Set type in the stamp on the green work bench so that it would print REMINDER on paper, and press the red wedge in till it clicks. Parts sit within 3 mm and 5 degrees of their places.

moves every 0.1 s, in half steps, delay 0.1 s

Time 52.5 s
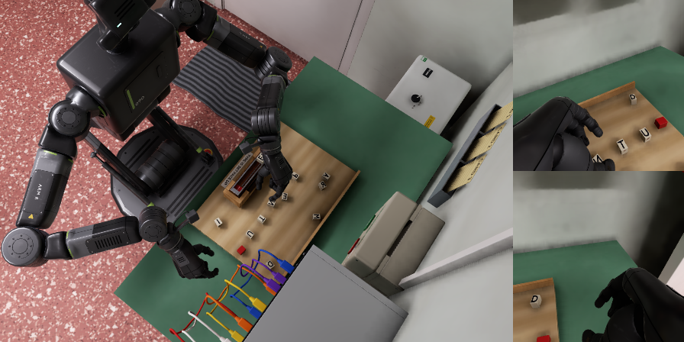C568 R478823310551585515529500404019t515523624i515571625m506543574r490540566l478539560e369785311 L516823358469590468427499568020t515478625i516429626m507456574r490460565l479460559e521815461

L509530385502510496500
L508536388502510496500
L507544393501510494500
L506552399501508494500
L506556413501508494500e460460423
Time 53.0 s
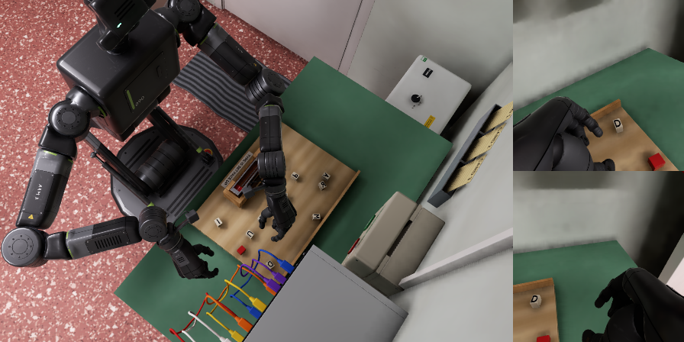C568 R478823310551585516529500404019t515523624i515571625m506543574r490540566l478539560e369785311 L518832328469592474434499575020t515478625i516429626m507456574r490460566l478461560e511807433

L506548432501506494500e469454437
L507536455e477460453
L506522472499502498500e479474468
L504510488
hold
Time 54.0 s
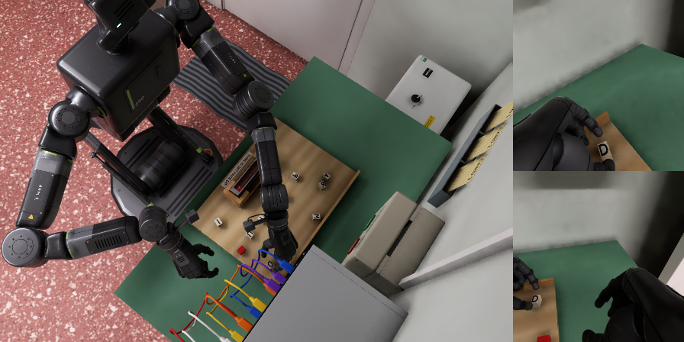C568 R478823310551585516530500404019t515523624i515571625m506543574r490540566l478539560e369785311 L519842314471593476437500578020t515478625i516429626m507456574r490460566l478461560e505800423

L506520498499500498500e493492490
L504522500e492496491
L501518502t500496500i499505500e494498494
L499514503t500494500i500507500e497498495
L499508503t500494500i500507500e498496497
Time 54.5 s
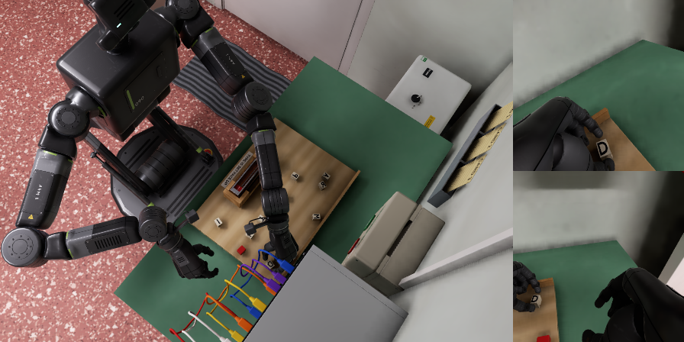C568 R478823310551585516529500404019t515523624i515571625m506543574r490540566l478539560e369785311 L520847313471593476437500578016t515475625i515432626m507456574r490460566l478461560e504798421

Lt500495500i501508500e500494496
Lt500495500i501508500
Lt500498499i500505498
Lt501493498i501508497m500500499r500500499l501499499e503492498
Lt501488496i502511495m500500497r500500497l501500497
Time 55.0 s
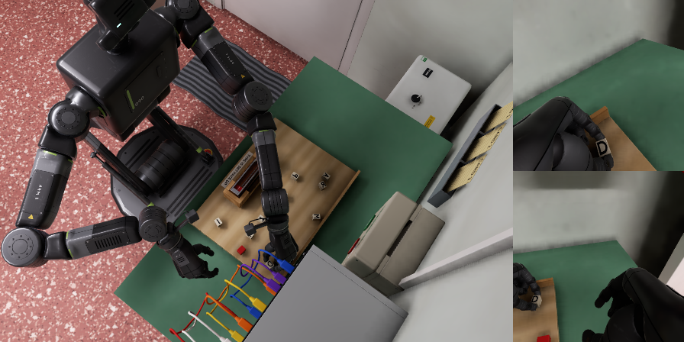C568 R478823310551585516529500404019t515523624i515571625m506543574r490540566l478539560e369785311 L520848313471593476437500578010t515472625i515439626m507456574r490460566l478461560e505798421

Lt501487496i502511496l501500497
Lm500500497r500500497l501500497
L499494503m500500497r500500497l501500497
L497488507500504500500t501489497m500500497
L495480510500510500500m500500497r500500497l500500498e513488509
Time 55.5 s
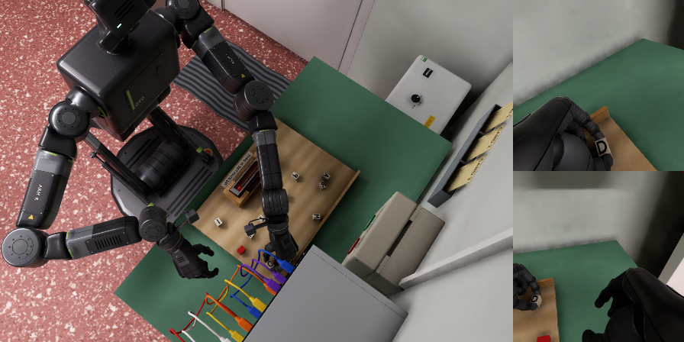C568 R478823310551585516529500404019t515523624i515571625m506543574r490540566l478539560e369785311 L520848313471593476437500578008t515471624i516439625m507456569r490460561l479461555e505797421

L490474518499520498500e523484516
L486472526499530498500m500500497r500499497l500499498e529482522
L483474532499538498500e528484525
L481476534498542501500m500500497l500499498e524490523
L480474532498542501500e519492519
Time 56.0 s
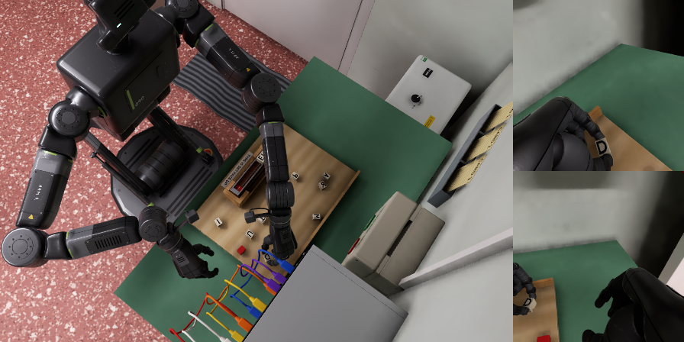C568 R478823310551585516529500404019t515523624i515571625m506543574r490540566l478539560e369785311 L517842319467593483458502591009t515471624i516439625m507456565r490459557l479460552e512793427

L480474532498542501500m500499498r500499499l500499499e514496515
L480476535497542499500e510500512
L481480536497544499500e505502508
L482482538498544501500r499499499
L485482536498542501500
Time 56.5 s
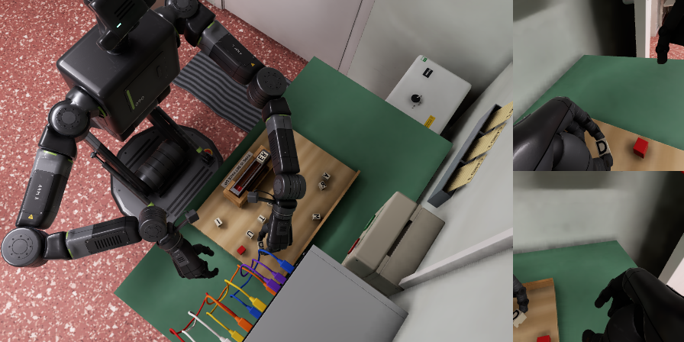C568 R478823310551585516529500404019t515523624i515571625m506543574r490540566l478539560e369785311 L513838326464593493488503599009t515471624i516439625m507455563r490458557l478459551e515793430

L486484538498542501500
L486486538497542499500
L487486539498542501500
L487486539498542501500
L487486542498544501500
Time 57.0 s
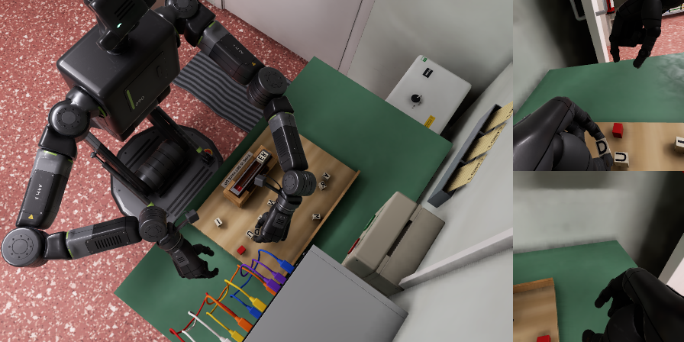C568 R478823310551585516529500404019t515523624i515571625m506543574r490540566l478539560e369785311 L509835334463593504522505597009t515471624i516439625m507455563r490458556l478459551e515793430

L488488541498542501500
L488490541498542501500
L488490541498542501500
L489490543498542501500e494480483
L489490543500542500500e494474483
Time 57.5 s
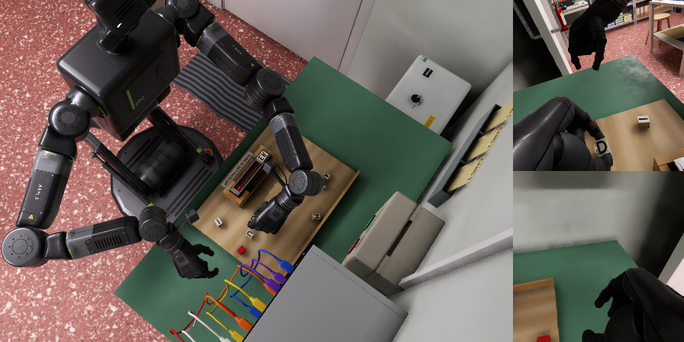C568 R478823310551585516529500404019t515523624i515571625m506543574r490540566l478539560e369785311 L507833345466593516557507582009t515471624i516439625m507455563r490458556l478459551e513791427

L490490544500542500500e494472483
L489492543498542501500e491476482
L492492543499542503500e488478482
L490492544499542503500e488482482
L490492544501542502500e489486486
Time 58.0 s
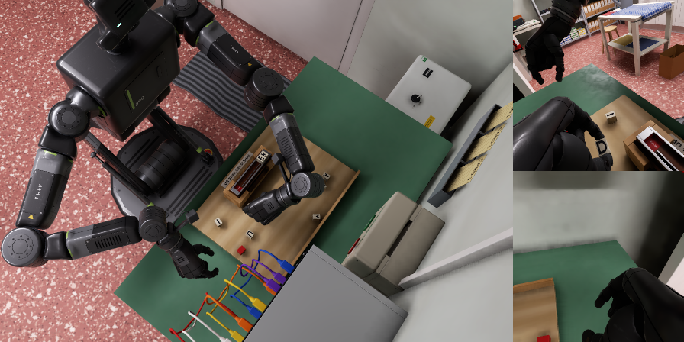C568 R478823310551585516529500404019t515523624i515571625m506543574r490540566l478539560e369785311 L505831354472593525580508560009t515471624i516439625m507455563r490458556l478459551e512786425

L490492544498542501500e493486490
L490494544498542501500e493488490
L492492546499542503500e493490493
L492492543501542502500e491494494
L492492543501542502500
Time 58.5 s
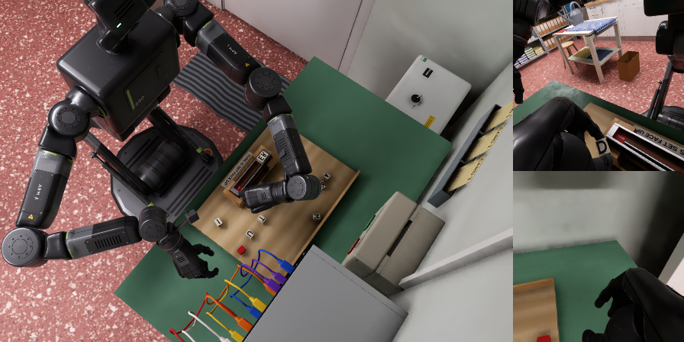C568 R478823310551585516529500404019t515523624i515571625m506543574r490540566l478539560e369785312 L504830364481592533595509530009t515471624i516439625m507455563r490458556l478459551e512783424

L492492543501542502500
L493492545501542502500
L495492544501542502500e502490503
L495492544499542503500e507484503
L497492543499542503500e507470503
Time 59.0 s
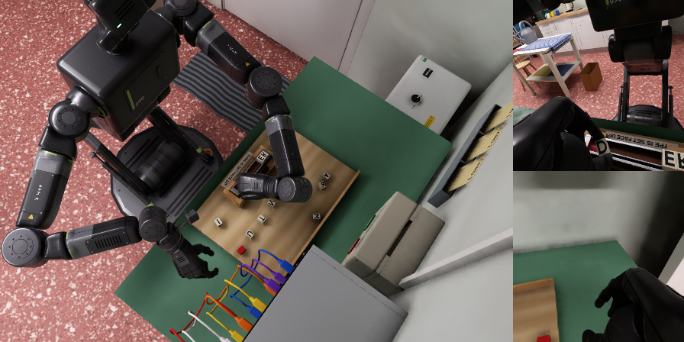C568 R478823310551585516529500404019t515523624i515571625m506543574r490540566l478539560e369785311 L503829375493592538599510492009t515471624i516439625m507455563r490458556l478459551e513781424

L498492542500542500500e507462503
L502490539500542500500e503452498
L504490536501542502500e497450495
L513488532501542502500e489444490
L520490527501540502500e482446483
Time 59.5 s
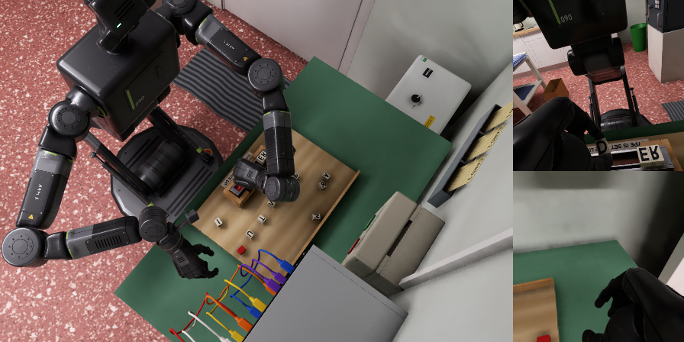C568 R478824310551585516529500404019t515523624i515571625m506543574r490540566l478539560e369785311 L503827382505592538592511462009t515471624i516439625m507455563r490458556l478459551e514773425

L528496525501536502500e482458488
L527508523501530502500e488480489
L521516518501518502500
L513518513500508500500
L505514508
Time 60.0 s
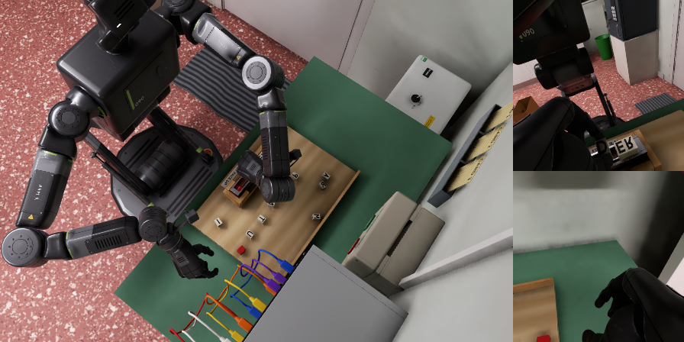C568 R478823310551585516529500404019t515523624i515571625m506543574r490540566l478539560e369785311 L509829387512592537580513441009t515471624i516439625m507455563r490458556l478459551e511765423

hold
hold
hold
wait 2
L497504507
L497508509498498501500e510512512
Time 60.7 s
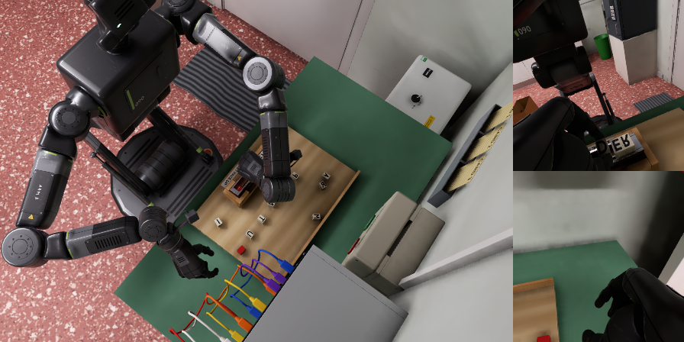C568 R478823310551585516529500404019t515523624i515571625m506543574r490540566l478539560e369785311 L510830388513592537580513441009t515471624i516439625m507455563r490458556l478459551e512766423

L498510508e510518512
L502508506e507518507
L500506504499500498500e504514502
L501502502497500495500t502488497i501511497r500499500e506508506
L499500503493500493500
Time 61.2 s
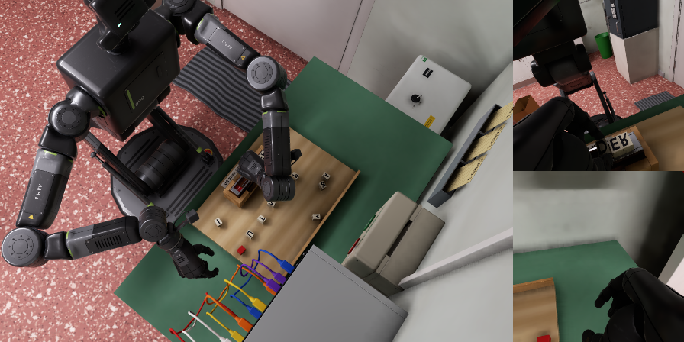C568 R478824310551585516529500404019t515523624i515571625m506543574r490540566l478539560e369785311 L510833388513592536580512442009t515471624i516439625m507455563r490458556l478459551e514769425

L496500505491500489500
L495502508490500488500
L495504508491500489500
L499506506495500492500
L500506504
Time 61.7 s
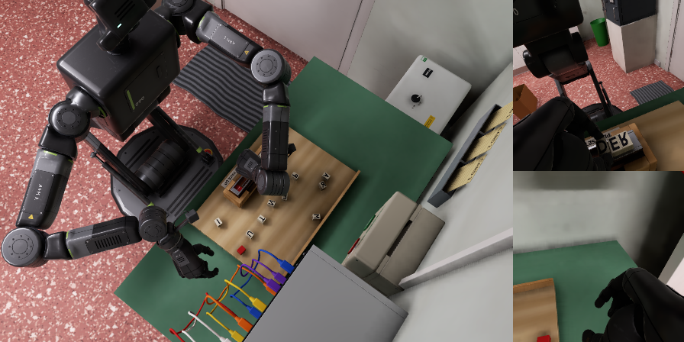C568 R478823310551585516529500404019t515523624i515571625m506543574r490540566l478539560e369785311 L509834389520593530581501441009t516470624i515438626m507455563r490457556l478459551e517767429

L500504504
L500502504
L500500504
L500500504
hold
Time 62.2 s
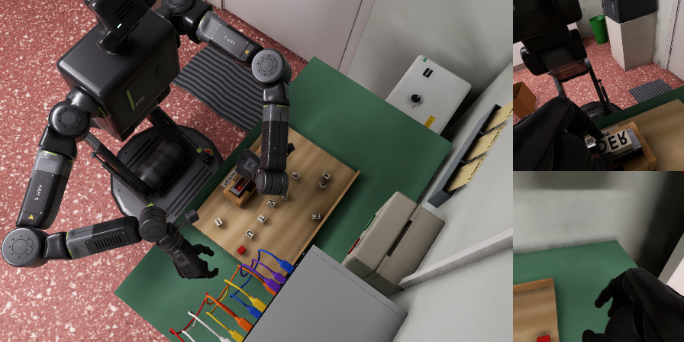C568 R478823310551585516529500404019t515523624i515571625m506543574r490540566l478539560e369785311 L509835389522593530581500441009t516470624i515438626m507455563r490457556l478459551e517767429

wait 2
L500498504498500501500t500492498i501509497
R500498504 Lt500497499i500503499
R508500512500496500500 Lt500501500i500499500
R515504524500490500500 L499498503498500501500t501501500i500499500
R530512540500480500500 Lt501502500i500498500
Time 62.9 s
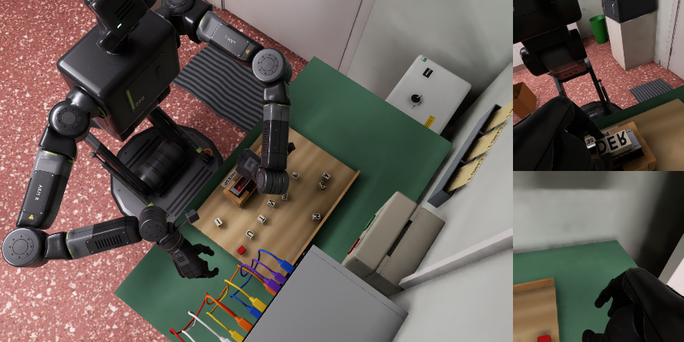C568 R479824310551585516530500405019t515523624i515571625m506543574r490540566l478539560e369785311 L510835389521593529581500441010t515471624i515437626m507455563r490457556l478459551e518767430

R545518554500472500500 L499496503t501502500i500498500
R556522569500464500500 L499486503502500499500t500505500i499493500m500500502r500501501l500501501
R562522574500460500500 L502474503502498499500t500505500i500493500r500502504l501502503
R563524576500460500500e558514498 L511470517503488498500t499503500m500502507r500501503l501502505
R564524578500460500500 L523472533503478498500m499502508r500501506
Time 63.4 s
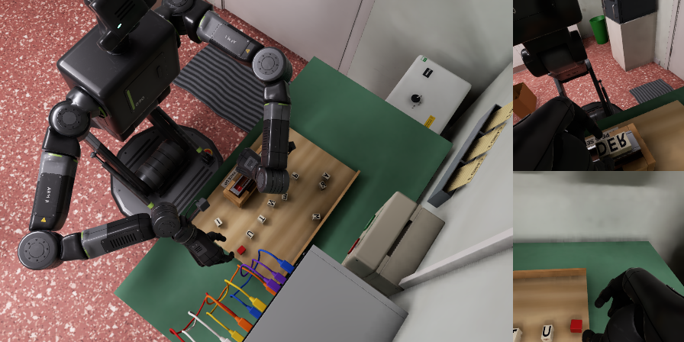C568 R491829325544585529554500416019t515523624i515571625m506543574r490540566l478539560e381790311 L510832390521593530581500442020t516477624i515429626m507455565r490459559l479460553e518765431

R563524576500460500500 L534480549503468498500i500500499m499501507r500501505e531482549
R562524577500460500500 L539488556503464498500m500500504r500501505l500500502
R562524577500460500500 L542492558505462497500i500501500r500500502l500500502
R563524576499462498500 L542492558506462498500m500499502r500500502
R562524574499462498500 L542490558506460498500r500500501l500500502e528494563
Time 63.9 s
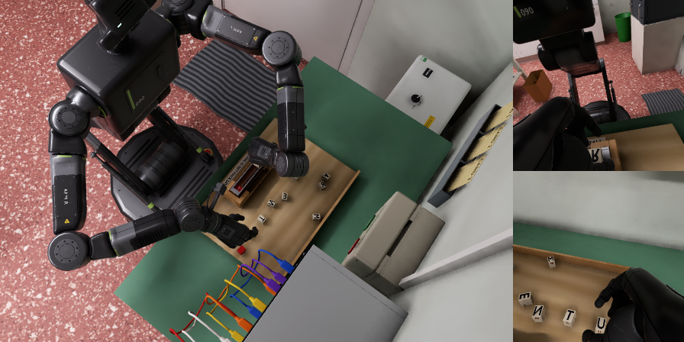C568 R504835341533585541577501436019t515523624i515571625m506543574r490540566l478539560e394793311 L517829400515592537593500463020t515477624i515429625m507457573r490460565l479461558e525763441

R559524574500462500500 L543490560504460500500e527492564
R553518563500468500500 L545490562504460500500
R543514551500474500500 L545492562504460500500
R529510538499482498500 L543492560506460498500
R519506526499488498500 L542492558507460500500e514496558
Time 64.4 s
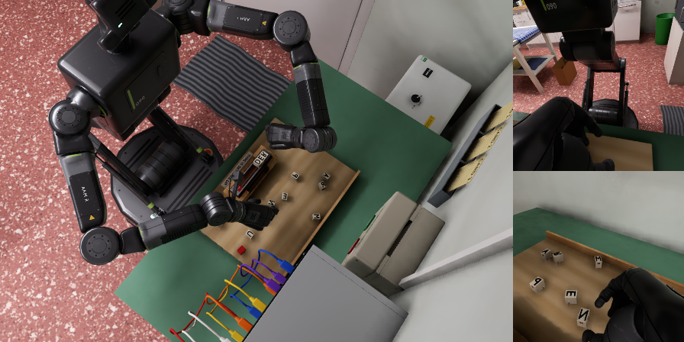C568 R518841358520585549592501462019t515523624i515571625m506543574r490540566l478539560e412795316 L528827415501590544600500498020t515477624i515429626m506456574r490460566l478461559e532762461

R509502513500494500500 L542492558507462500500e511500557
L543490560506462501500e509498558
L543490560506462501500
L543492560506460501500
L542492558506460501500
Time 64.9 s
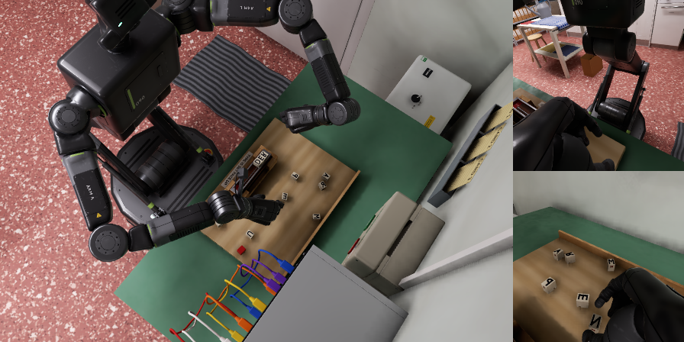C568 R520841361518585549594501465019t515523624i515571625m506543574r490540566l478539560e414795317 L537825428487588546596500527020t515477624i515429626m506456574r490460566l478461559e534761472

L540492558506462501500
L535492551504468502500
L529492541504474502500
L518494529503482501500
L510496520503488501500
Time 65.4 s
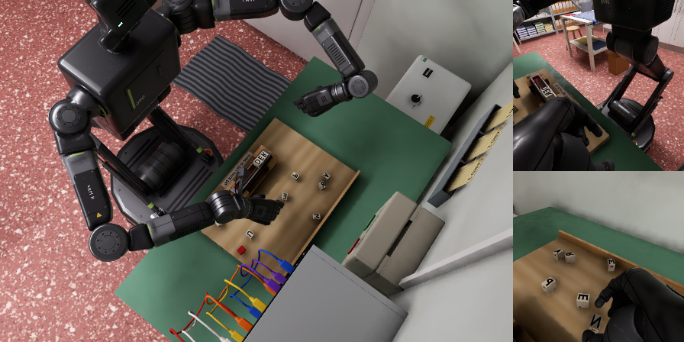C568 R520841361518585549594501465019t515523624i515571625m506543574r490540566l478539560e414795317 L546824440472586544585500553020t515477624i515429626m506456574r490460566l478461559e534763485

hold
hold
hold
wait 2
R496498498 L497496499
L496496498
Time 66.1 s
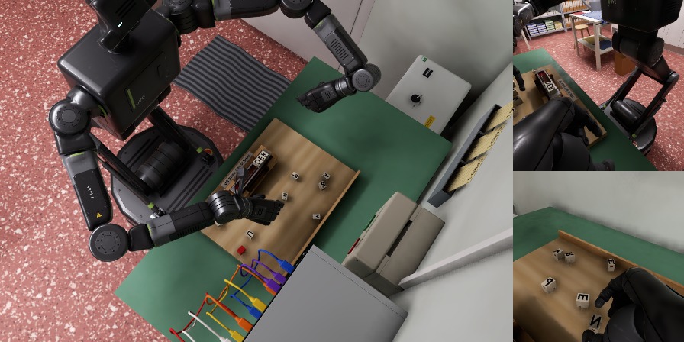C568 R520841361518585549594501465019t515523624i515571625m506543574r490540566l478539560e414795317 L548824443469585543582500558020t515477624i515429626m506456574r490460566l478461559e534764487

R496498498
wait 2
R497498499
hold
R499500498
R502506499499500498500
R504514500
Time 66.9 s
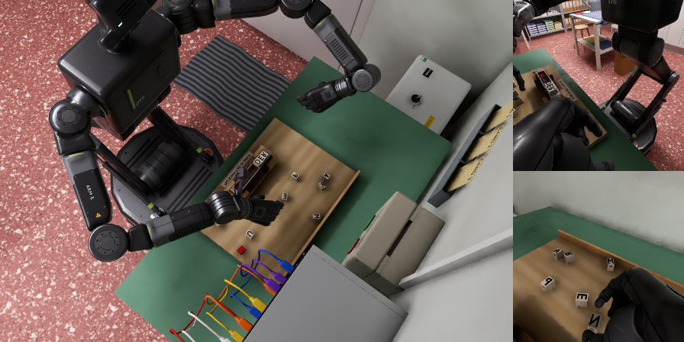C568 R520842360518585549594501465019t515523624i515571625m506543574r490540566l478539560e414795317 L548823443470585543582500558020t515477624i515429626m506456574r490460566l478461559e534764487

R506522498
R503524498
R502524499t500502500i500499500
R500516500t500505500i500496500
R498510501t500505500
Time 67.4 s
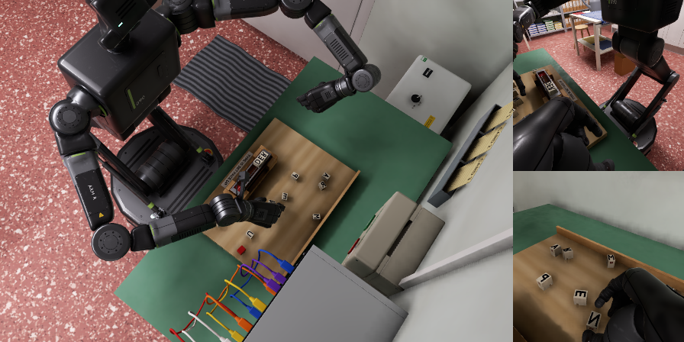C568 R521846360518585549594500465019t515523624i515571625m506543574r490540566l478539560e415798318 L548823443470585543582500558020t515477624i515429626m506456574r490460566l478461559e534764487

Rt500505500i500496500
R496500500t500504500i500496500
Rt500504500i500496500
Rt500504500i500496500
Rt500501499i500499499
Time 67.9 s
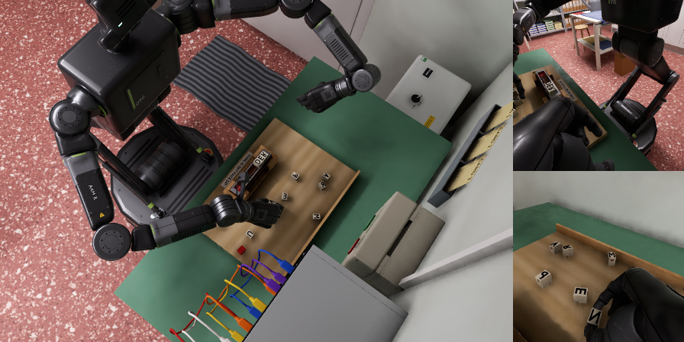C568 R521848360518585549594500465009t515530625i516565625m506543574r490540566l478539560e415799318 L548823443470585543582500558020t515477624i515429626m506456574r490460566l478461559e534764487

Rt500505498i500495498m500500499r500500499l500500499
Rt500510497i501491497m500500497r500500497l501500497
Rt500511497i501490498
R497486502m500500497r500500497l501501497
R493472507501502497500t501510497m500500497r500500497l501501497
